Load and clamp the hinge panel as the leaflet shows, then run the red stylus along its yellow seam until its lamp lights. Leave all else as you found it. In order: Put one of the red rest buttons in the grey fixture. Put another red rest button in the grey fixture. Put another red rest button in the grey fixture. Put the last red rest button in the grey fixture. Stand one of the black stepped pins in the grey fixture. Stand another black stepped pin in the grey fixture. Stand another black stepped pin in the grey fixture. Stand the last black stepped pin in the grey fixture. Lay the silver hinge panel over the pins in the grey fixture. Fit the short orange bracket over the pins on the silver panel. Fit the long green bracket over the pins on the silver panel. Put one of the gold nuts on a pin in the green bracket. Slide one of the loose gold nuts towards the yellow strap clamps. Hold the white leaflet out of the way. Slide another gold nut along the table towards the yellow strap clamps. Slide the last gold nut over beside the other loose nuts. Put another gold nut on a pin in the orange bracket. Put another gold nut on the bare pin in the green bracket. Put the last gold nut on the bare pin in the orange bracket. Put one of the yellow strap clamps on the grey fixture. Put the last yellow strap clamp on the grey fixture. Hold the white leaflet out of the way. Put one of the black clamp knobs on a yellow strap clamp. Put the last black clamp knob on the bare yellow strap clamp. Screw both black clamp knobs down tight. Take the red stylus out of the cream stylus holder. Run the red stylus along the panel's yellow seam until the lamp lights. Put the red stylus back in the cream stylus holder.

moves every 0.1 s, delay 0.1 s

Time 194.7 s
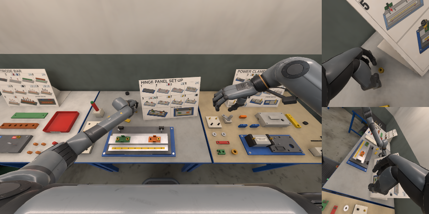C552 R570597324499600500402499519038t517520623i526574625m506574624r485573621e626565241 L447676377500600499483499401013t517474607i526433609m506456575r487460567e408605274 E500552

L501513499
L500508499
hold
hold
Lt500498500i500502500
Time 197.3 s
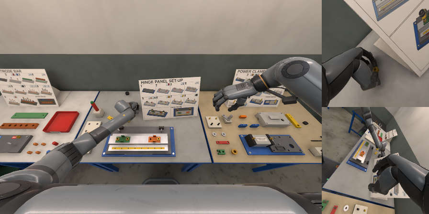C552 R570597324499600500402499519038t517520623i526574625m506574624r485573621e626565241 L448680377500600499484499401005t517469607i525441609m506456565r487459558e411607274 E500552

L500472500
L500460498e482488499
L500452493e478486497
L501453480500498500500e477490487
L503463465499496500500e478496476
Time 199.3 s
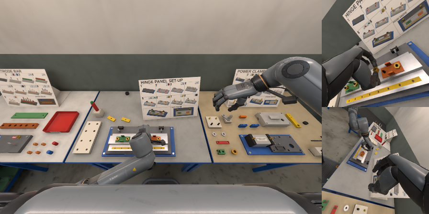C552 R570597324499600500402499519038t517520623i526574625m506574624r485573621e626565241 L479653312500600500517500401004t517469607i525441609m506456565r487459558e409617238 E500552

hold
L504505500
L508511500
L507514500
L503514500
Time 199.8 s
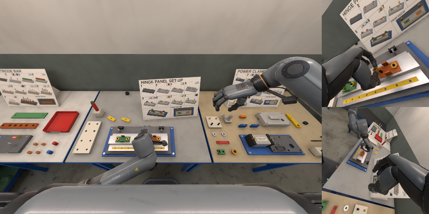C552 R570597324499600500402499519038t517520623i526574625m506574624r485573621e626565241 L481656312500600499517499401004t517469607i525441609m506456565r487459558e411618238 E500552

L500514499
L499513499
L499508500
L500503500
Lt500497500i500504498m500499500r500499500
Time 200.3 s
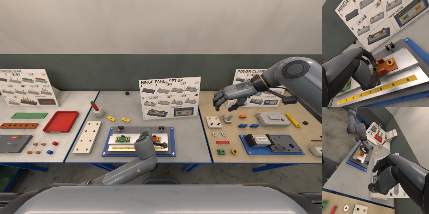C552 R570597324499600500402499519038t517520623i526574625m506574624r485573621e626565241 L482661312500600499517499401005t517470607i525441609m506456565r487459558e411618237 E500552

hold
Lt500498500i500503498
Lt500499500i500501500m500501500
L500500500t500500499i500499500m500501500r500501500
Lt500501500i500499500
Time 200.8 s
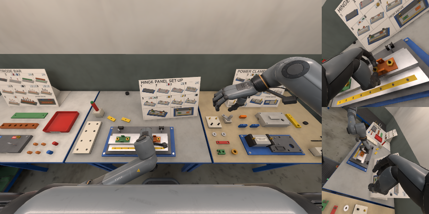C552 R570597324499600500402499519038t517520623i526574625m506574624r485573621e626565241 L482661312500600499517499401005t517470607i525441609m506456565r487458558e411618237 E500552

Lt500502500i500498500
Lt500503500i500497500
L500498500t501506501i501493500m500500502r500500501
L499489501t501504500i501492500m500500505r500501505
L496480503t500501500i500495500m500500506r500501506e496498505
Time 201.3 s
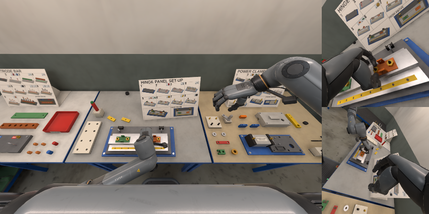C552 R570597324499600500402499519038t517520623i526574625m506574624r485573621e626565241 L482661312500600499517499401013t517475608i526435609m506456566r487459559e411618237 E500552

L486474511500502500500i500499500m500500506r500501506
L475473520500504500500t499502500i500497500m500500505r500500504
L466477527500505500500t500503500
L460483531500506500500
L457490534500507500500t500502500i500498500r500500501
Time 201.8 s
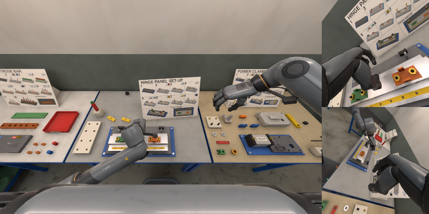C552 R570597324499600500402499519038t517520623i526574625m506574624r485573621e626565241 L470648322500600499511499401018t517477607i526430609m506456574r487460566e404614241 E500552

L457496534500507500500e473477508
L457499535500507500500t500501500
L457500535500507500500
L457503534500506500500
L458507533501506500500
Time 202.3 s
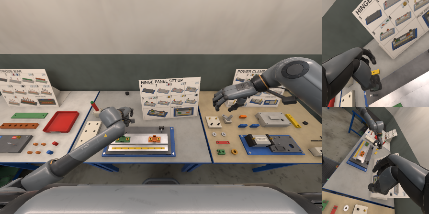C552 R570597324499600500402499519038t517520623i526574625m506574624r485573621e626565241 L447647340500600498497498400020t517479607i526428609m506456574r487460567e391603245 E500552

L461519530501506500500
L466531526500505500500
L473539521500504500500
L480542516501503500500
L487535510501502500500
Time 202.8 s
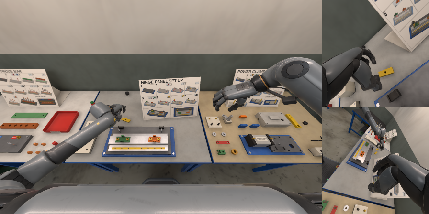C552 R570597323499600500402499519038t517520623i526574625m506574624r485573621e626565241 L429661355500600498488498401020t517479607i526428609m506456574r487460567e388598250 E500552

L493525505
L497513502500501501500
hold
hold
hold
hold
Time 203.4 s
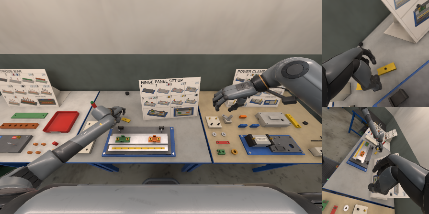C552 R570597324499600500402499519038t517520623i526574625m506574624r485573621e626565241 L426670357500600499486499401020t517479607i526428609m506456574r487460567e391601252 E500552

L506508500
L512516501501500499500
L512519501
L508518501
L504516501
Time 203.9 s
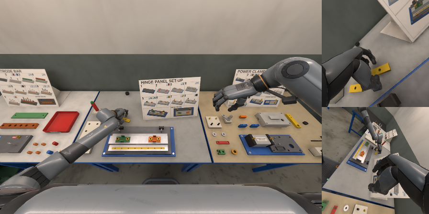C552 R570597324499600500402499519038t517520623i526574625m506574624r485573621e626565241 L430676357500600499486499401020t517479607i526428609m506456574r487460567e394604253 E500552

L501513500
L500508499
hold
L500501500
Lt500497500i500502500
Lt500495500i499505500
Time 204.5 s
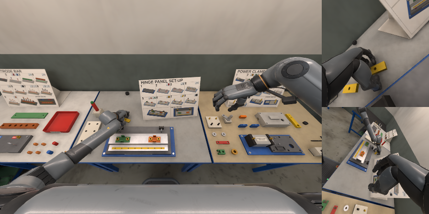C552 R570597324499600500402499519038t517520623i526574625m506574624r485573621e626565241 L431681358500600500486500401020t517479607i526428609m506456574r487460567e397607254 E500552

hold
Li500504500
Li500504500
Lt500499500i500504500
Lt500498500i500504500
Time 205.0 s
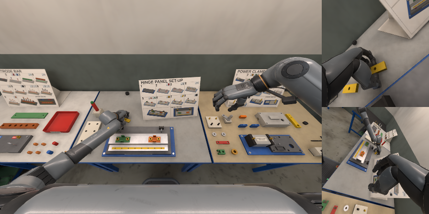C552 R570597324499600500402499519038t517520623i526574625m506574624r485573621e626565241 L431681358500600499486500401012t517474607i526435608m506456574r487460567e397607254 E500552

Lt500497500i500499500
Lt500499500i500501500
Lt501495499i500505498m500500498r500500498
Lt501492497i499510496m500500497r500500497
Lt501490496i499511495
Lt501489496i499511495m500500497r500500497
Lm500500497r500500497
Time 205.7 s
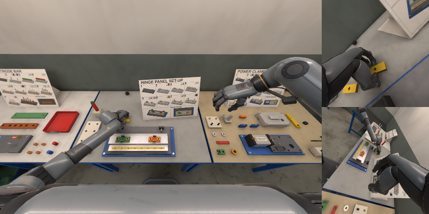C552 R570597324499600500402499519038t517520623i526574625m506574624r485573621e626565241 L431681358500600500486500401009t517472607i525437608m506456572r487460564e397607253 E500552

Lm500500497
Lm500500497r500500497
hold
Lm500500497r500500497
L500500500
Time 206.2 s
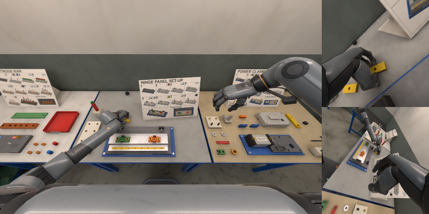C552 R570597324499600500402499519038t517520623i526574625m506574624r485573621e626565241 L431681358500600500486500401009t517472607i525437609m506456567r487460560e397607253 E500552

L500498500m500500497r500499498
L500493500
L500483500e491492500
L500473500m500499499r500499499
L503461499
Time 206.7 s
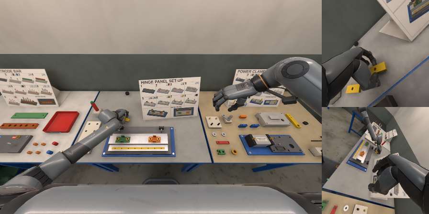C552 R570597323499600500402499519038t517520623i526574625m506574624r485573621e626565241 L431676357500600500486500401008t516471607i525437609m506456564r487459557e395605253 E500552

L507454497500501500500
L515459495500505500500
L523470492500511500500
L529481490499515500500
L533490488499518500500
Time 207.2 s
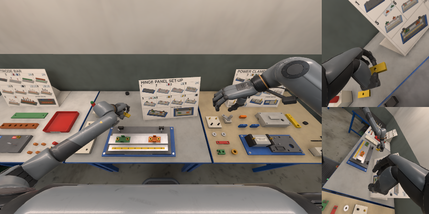C552 R570597324499600500402499519038t517520623i526574625m506574624r485573621e626565241 L438657355500600500475500403009t516471607i525437609m506455563r487458557e389599253 E500552

L536496487500519499500
L538498486500519499500
L539499486500519500500
L540499486500519500500
L539499487499518499500
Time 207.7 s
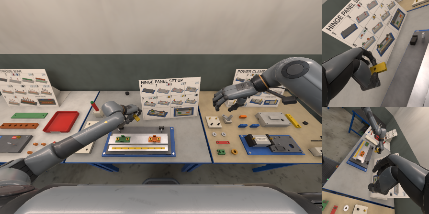C552 R570597324499600500402499519038t517520623i526574625m506574624r485573621e626565241 L458655348500600500443500418009t516471607i525437609m506455563r487458557e389596258 E500552

L539499487499518499500
L540500486500519499500
L541500485500519499500
L541499485500519500500
L540499485500519500500
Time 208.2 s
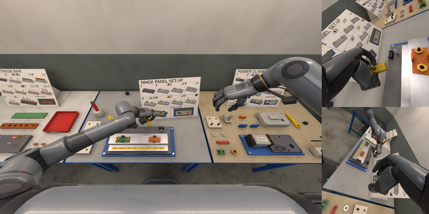C552 R570597323499600500402499519038t517520623i526574625m506574624r485573621e626565241 L480656340501600499419500442009t516471607i525437609m506455563r487458557e393597266 E500552

L538500487500519500500
L534501488500518499500
L529501489499517499500
L524502491499515500500t503490497i499512494r500499500
L521505493500510500500
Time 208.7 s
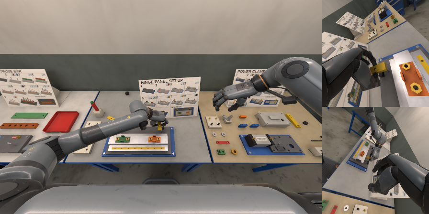C552 R570597323499600500402499519038t517520623i526574625m506574624r485573621e626565241 L498656333501600499404500472009t516471607i525437609m506455563r487458557e401598277 E500552

L517507494
L509505496
hold
hold
hold
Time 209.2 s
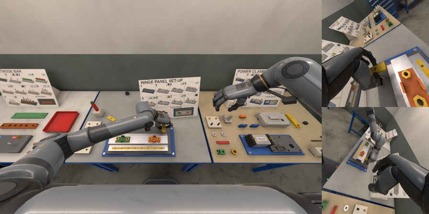C552 R570597324499600500402499519038t517520623i526574625m506574624r485573621e626565241 L504658331500600499402500478009t517472608i525437609m506455563r486457557e406599280 E500552

L493503498500501499500
L487507496501502499500
L489510497
L495511499
hold
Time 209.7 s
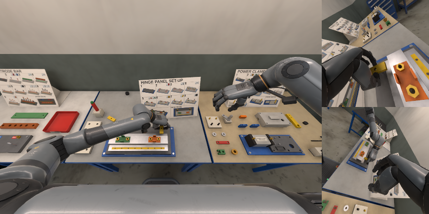C552 R570597324499600500402499519038t517520623i526574625m506574624r485573621e626565241 L500662330502600500402501480009t517472608i525437609m506455563r486457557e403599278 E500552

L500502500
hold
hold
hold
hold
L500505500
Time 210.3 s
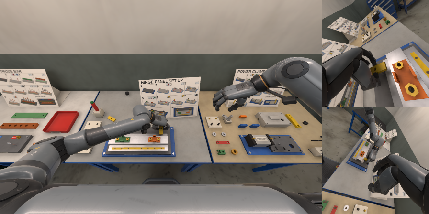C552 R570597324499600500402499519038t517520623i526574625m506574624r485573621e626565241 L500663330501600500402501480009t517472608i525437609m506455563r486457557e403600278 E500552

L500511500
L500514499
L500511500
L500507500
L500502500
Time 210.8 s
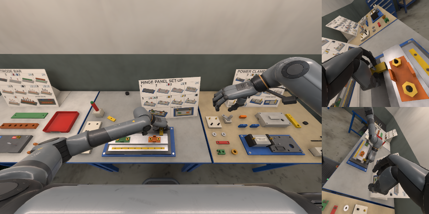C552 R570597324499600500402499519038t517520623i526574625m506574624r485573621e626565241 L500668330501600500402501480009t517472608i525437609m506455563r486457557e405601277 E500552

hold
hold
Lt501495498i499506497
L500500500t500501500i500501500
Li500499500
L500499500t500502500i500498500
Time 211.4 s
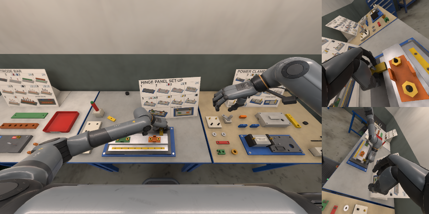C552 R570597324499600500402499519038t517520623i526574625m506574624r485573621e626565241 L500668330502600500402501480010t517472608i525437609m506455563r486457557e405601277 E500552

Lt500502500i500498500
L500498500t500503501i500497500
L500490500t500506501i500493500m500501504r500501504
L498480501t500504500m500500506r500501505
L490475503500498500500m500499507r500501505
L480476506500496500500m500500506r500501505
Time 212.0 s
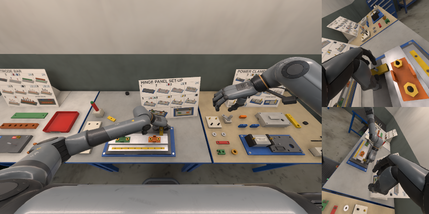C552 R570597323499600500402499519038t517520623i526574625m506574624r485573621e626565241 L500664330501600500402501479019t517479608i526430609m506456567r487458560e403600278 E500552

L467483511499491500500m500501505r500501504
L458491515499486500500m500501504r500501504
L453497516500483500500
L450500517500483500500
L450501517500484500500
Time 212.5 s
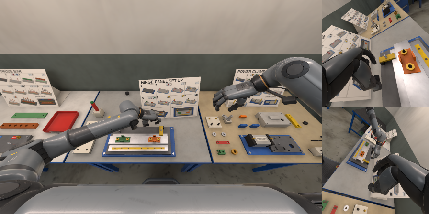C552 R570597323499600500402499519038t517520623i526574625m506574624r485573621e626565241 L482656337501600500408501461020t517479608i526428609m506456574r487459566e393594271 E500552

L450500517500484501500
L450500517500484501500e484485486
L449500518500484500500
L449500518500485500500
L450501517500485500500
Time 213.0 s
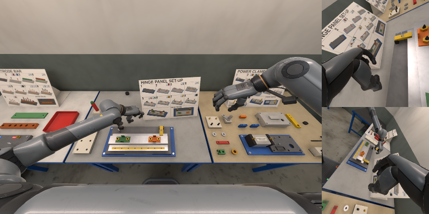C552 R570597324499600500402499519038t517520623i526574625m506574624r485573621e626565241 L455656346501600500424501435020t517479608i526428609m506456575r487459566e383586263 E500552

L449500518500484500500
L450501517500484500500
L456501515500484500500
L464503512500486501500
L473506509501491501500
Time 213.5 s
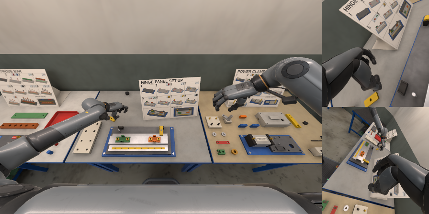C552 R570597324499600500402499519038t517520623i526574625m506574624r485573621e626565241 L429657355502600500446501416020t517479608i526428609m506456575r487459566e380582258 E500552

L482508506
L491506503
hold
hold
hold
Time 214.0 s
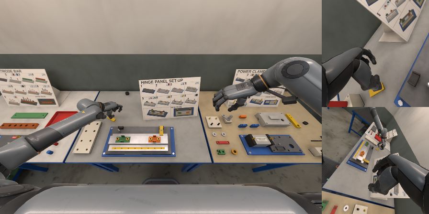C552 R570597323499600500402499519038t517520623i526574625m506574624r485573621e626565241 L420660358501600501453501412020t517479608i526428609m506456575r487459566e380583257 E500552

L500500500
hold
B504500500
B517500500
B532500500
B542500500
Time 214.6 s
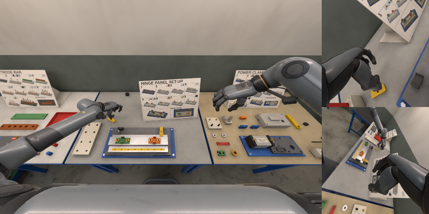C552 R570597324499600501402499519038t517520623i526574625m506574624r485573621e626565242 L420659360501600502453502412020t517479608i526428609m506456575r487459566e380583258 E500552

B542500500
B532500500
B516500500
hold
hold
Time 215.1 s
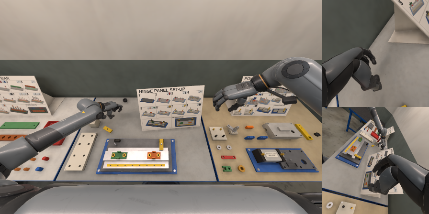C553 R570598322499600499402500519038t517520623i526574625m506574624r485573621e626565236 L420661356501600500452500412020t517479608i526428609m506456575r487459566e380583252 E500552

hold
hold
hold
hold
hold
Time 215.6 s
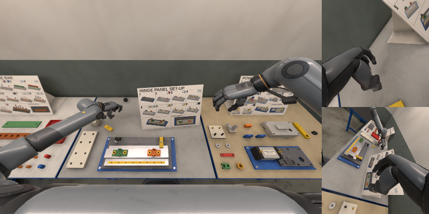C552 R570597323499600500402499519038t517520623i526574625m506574624r485573621e626565240 L420660358501600501453501412020t517479608i526428609m506456575r487459566e380583257 E500552

hold
hold
hold
R500506503e500505500 L500506502e500505500
R500514504e500513500 L500514503e500513500
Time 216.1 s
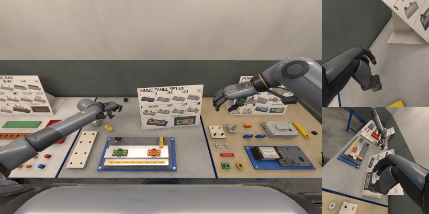C552 R570597324499600500402499519038t517520623i526574625m506574624r485573621e626565242 L420659359501600501452501412020t517479608i526428609m506456575r487459566e380583258 E500552

R500520501e500520500 L500521501e500520500
R500522498e500522500 L500523499e500523500
R500522498e500523500 L500521498e500522500
R500518500e500520501 L500517499e499518500
R500510501 L500510501e499510499
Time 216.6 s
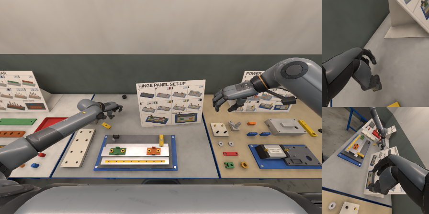C552 R570598324499600500402499519038t517520623i526574625m506574624r485573621e626564241 L420660359501600501452501412020t517479608i526428609m506456575r487459566e380582258 E500552

hold
hold
hold
hold
L493496494500498500500
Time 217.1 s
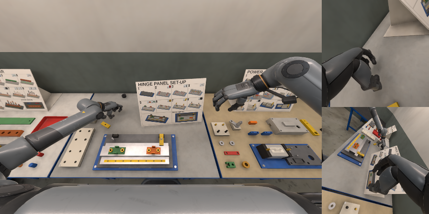C552 R570597324499600500402499519038t517520623i526574625m506574624r485573621e626565241 L420660359501600501453501412020t517479608i526428609m506456575r487459566e380583258 E500552

L484494487499496500500
L474494478499493500500
L467497472499492500500
L465499470499491500500
L468500473499490500500
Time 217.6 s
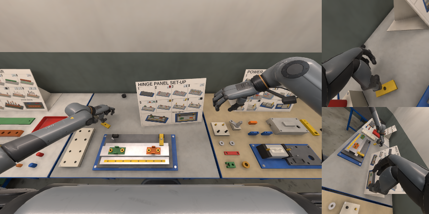C552 R570597324499600500402499519038t517520623i526574625m506574624r485573621e626565241 L408657349501600500462500407020t517479608i526428609m506456575r487459566e375576249 E500552

R500500500 L475500479499492501500
L483500486500495501500
L491501493500497500500
hold
hold
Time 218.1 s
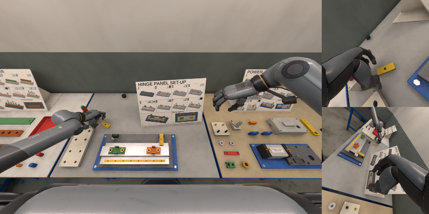C552 R570597324499600500402499519038t517520623i526574625m506574624r485573621e626565241 L398657340500600500473500404020t517479608i526428609m506456575r487459566e372569240 E500552

hold
L506508500
L512515500500500501500
L512518501
L508517501
L504517500
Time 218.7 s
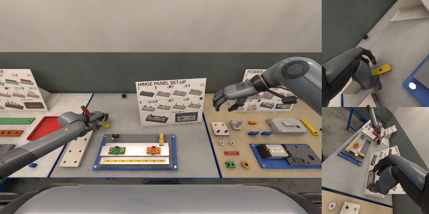C552 R570597324499600500402499519038t517520623i526574625m506574624r485573621e626565241 L402662341500600499473499404020t517479608i526428609m506456575r487459566e374576240 E500552

L502515499
L501508500
hold
hold
Lt501497500i500503500
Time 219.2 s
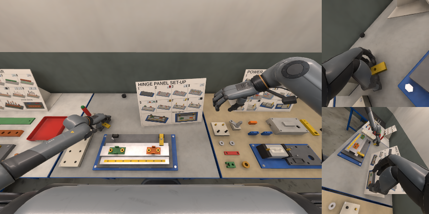C552 R570597324499600500402499519038t517520623i526574625m506574624r485573621e626565241 L403668341499600500473499404020t517479608i526429609m506456575r487459566e376581240 E500552

Lt501495500i500505500
hold
Lt500497500i500505500
Li500505500
Lt500499500i500505500
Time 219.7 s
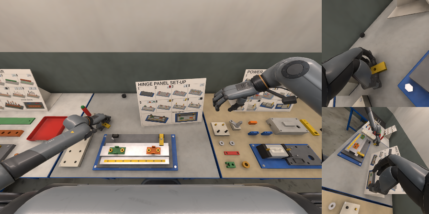C552 R570597324499600500402499519038t517520623i526574625m506574624r485573621e626565241 L403668341500600499473499404012t518474608i526435609m506456575r487459566e376581240 E500552

Lt500498500i500502500
Lt500500499
Lt500495498i499505497m500500498r500500498
Lt501491496i499509495m500500497r500500497
L499498500t501490496i499510495
L500493499500501500500t501489497i499511496m500500497r500500497
L503485497500504500500i499511495m500500497r500500497
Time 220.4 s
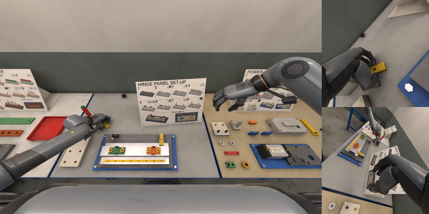C552 R570597324499600500402499519038t517520623i526574625m506574624r485573621e626565241 L403668340499600499473499404009t517472607i525437608m506456572r487459564e376581240 E500552

L507476493500508500500m500500497
L514466488500513500500i499511494m500500497r500500497
L519461483500518500500
L520462482500521500500m500500497r500499497
L520466482499522500500
